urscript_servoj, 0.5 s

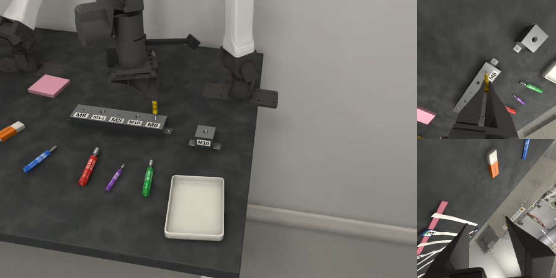R joints -17 -48 149 31 76 31, 292 -302 106, 75 3 -66, 43 74 53, 75. L joints 49 5 106 68 91 -19, 239 118 91, 3 0 -100, 93 37 3, 8. Camera 916 328 585, -74 -9 -66, -16 99 4
servoj([-0.2906, -0.8344, 2.6074, 0.5414, 1.3205, 0.5471]) # right
rq_move(0) # right
servoj([0.8623, 0.0820, 1.8579, 1.1832, 1.5937, -0.3246]) # left
rq_move(228) # left

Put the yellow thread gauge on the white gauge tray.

servoj([0.7112, 0.0598, 1.8783, 1.1867, 1.5934, 0.6474]) # left
rq_move(255) # left
